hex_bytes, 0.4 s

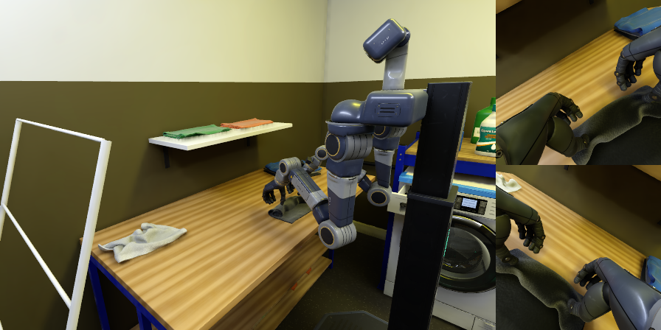R 219 492 1207, -11 98 -17, -82 1 57, 32, tips 16 24 124, 21 71 126, 4 73 125, -12 71 122, -28 73 109. L 124 493 1104, 16 98 14, 69 -1 -73, 33, tips 16 -24 124, 21 -72 125, 4 -72 125, -13 -71 122, -28 -74 109. Base. Camera 1354, -1 28 96, 100 3 0

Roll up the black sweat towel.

7B68708B685880683ADB380E8817E68007BA7F48007E47F78007E18007FF7D78007C07908B579B7EF833BB28027C77F18008287FC80181D7F680081480080081D800800800800
